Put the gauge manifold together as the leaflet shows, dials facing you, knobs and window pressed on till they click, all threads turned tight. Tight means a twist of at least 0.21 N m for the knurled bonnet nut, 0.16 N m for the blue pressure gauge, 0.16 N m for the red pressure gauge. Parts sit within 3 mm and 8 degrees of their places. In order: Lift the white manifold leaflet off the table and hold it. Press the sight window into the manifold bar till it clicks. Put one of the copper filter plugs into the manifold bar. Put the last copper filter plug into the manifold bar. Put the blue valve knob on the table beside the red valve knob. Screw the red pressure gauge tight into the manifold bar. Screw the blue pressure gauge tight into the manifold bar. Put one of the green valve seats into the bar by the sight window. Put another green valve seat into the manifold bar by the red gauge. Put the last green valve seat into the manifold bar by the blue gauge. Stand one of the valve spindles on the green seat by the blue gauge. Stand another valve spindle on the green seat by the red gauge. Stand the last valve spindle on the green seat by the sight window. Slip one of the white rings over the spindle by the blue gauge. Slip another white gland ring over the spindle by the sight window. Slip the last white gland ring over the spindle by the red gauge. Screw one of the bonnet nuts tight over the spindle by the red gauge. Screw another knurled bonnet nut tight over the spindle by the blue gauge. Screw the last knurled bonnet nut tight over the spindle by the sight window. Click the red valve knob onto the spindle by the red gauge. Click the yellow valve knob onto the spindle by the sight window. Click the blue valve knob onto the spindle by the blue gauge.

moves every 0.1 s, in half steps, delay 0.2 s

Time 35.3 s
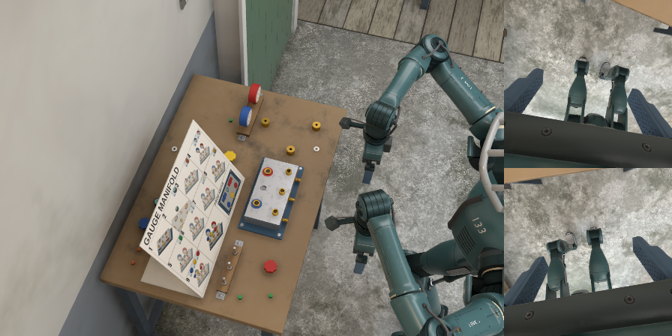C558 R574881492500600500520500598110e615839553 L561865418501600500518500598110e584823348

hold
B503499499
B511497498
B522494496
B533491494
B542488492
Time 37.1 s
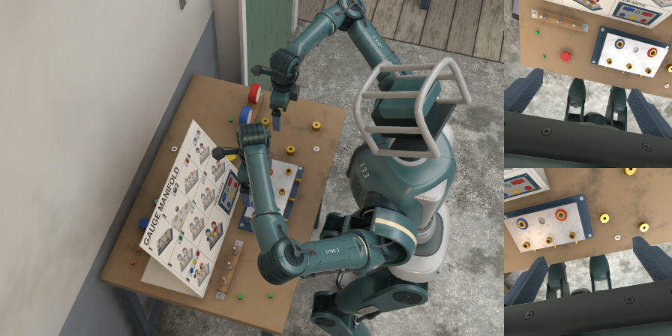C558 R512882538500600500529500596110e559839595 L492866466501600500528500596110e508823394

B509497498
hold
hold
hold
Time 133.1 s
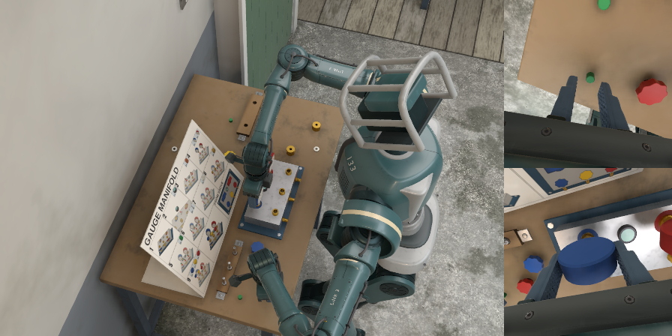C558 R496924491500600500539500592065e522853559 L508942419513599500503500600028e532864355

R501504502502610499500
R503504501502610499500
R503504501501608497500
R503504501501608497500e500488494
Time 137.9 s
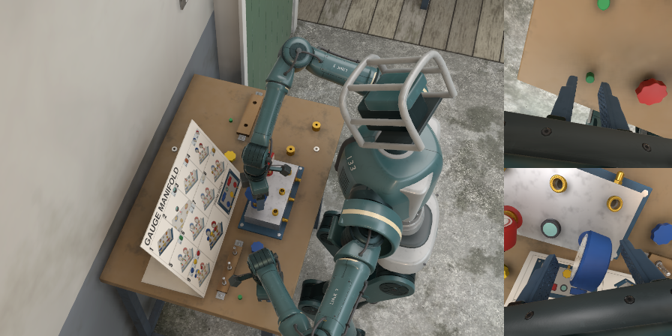C558 R496925491500600500542500409080e523841554 L508942419513599500503500600028e532864355

R499500498498394501500e498514507
R500500500498394501500
R502500499500394500500
R500500500500394500500
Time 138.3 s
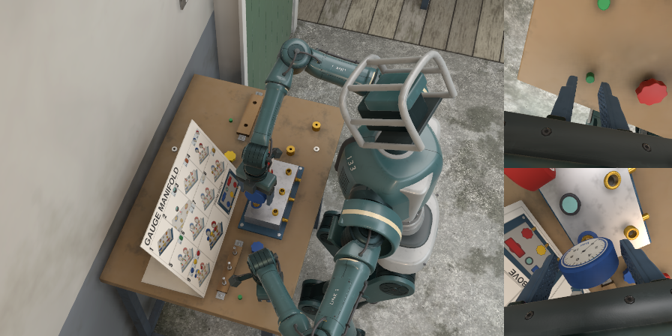C558 R496925491500600500594500465080e523845556 L508942419513599500503500600028e532864355

R500500500500394500500
R500500500498394501500e499508504
R500500500500394500500
R500500500500396500500
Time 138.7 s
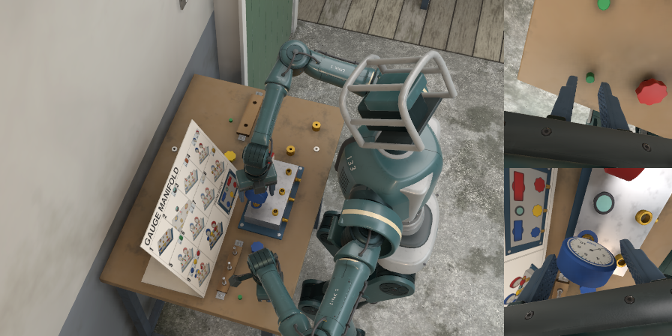C558 R496925491500600500591500542080e523848557 L508942419513599500503500600028e532864355

R499500498500396500500
R500500500500418500500
R500500500500458500500
hold
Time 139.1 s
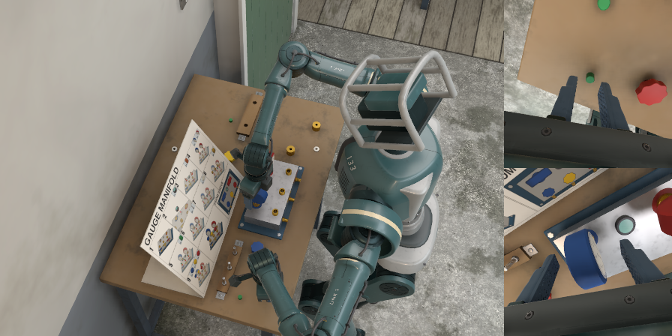C558 R496925491500600500541500591080e522850558 L508942419513599500503500600028e532864355

hold
R500500500500500500460
R500500500500500500460
R500500500500500500460
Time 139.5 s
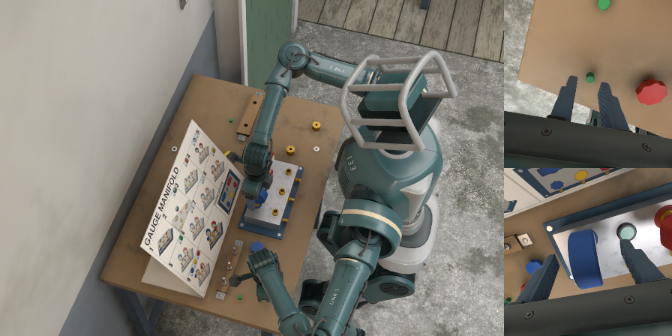C558 R496925491500600500536500593077e522851558 L508942419513599500503500600028e532864355

R500500500500500500460
R500500500500500500460
R500500500500500500460
R500500500500500500460
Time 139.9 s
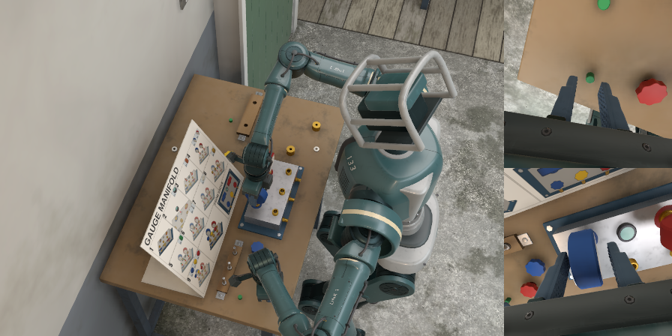C558 R496925491500600500536500593041e522851558 L508942419513599500503500600028e532864355

hold
hold
hold
R501500502500524500500
R501500502500566500500
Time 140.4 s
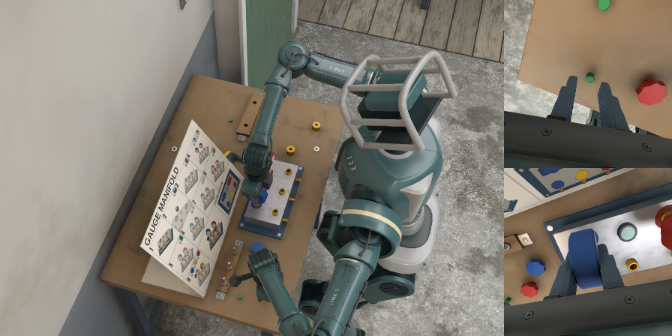C558 R496925491500600500536500593026e522851558 L508942419513599500503500600028e532864355

R501500502500596500500e501488496
R501500502500606500500
R501500502500608500500
R501500504502608499500e502484493
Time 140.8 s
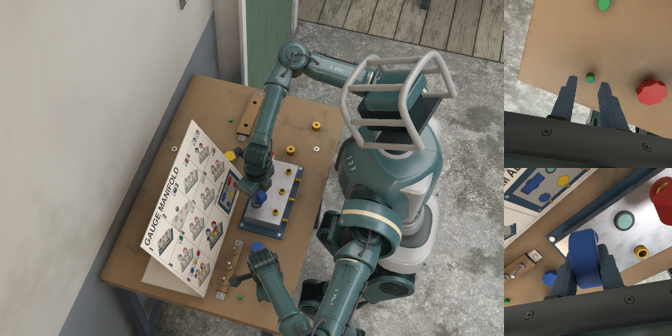C558 R496925491500600500576500565026e523849557 L508942419513599500503500600028e531864355

R501500504502608499500
R501500504501608497500
R503500503501608497500
R503500503501608497500e504478492
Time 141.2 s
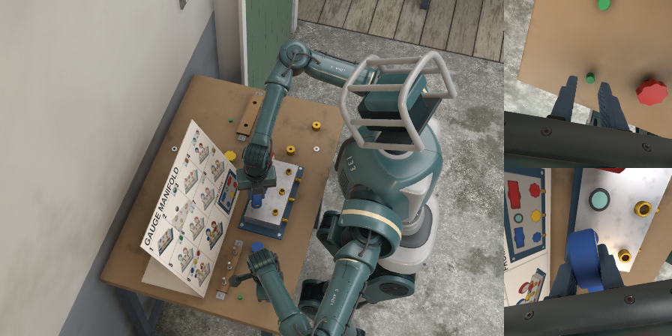C558 R496925491499600500600501492026e523846556 L508942419513599500503500600028e532864355

R503500503501608497500
R503500503501606497500
R503500503501606497500
R505500502501608497500
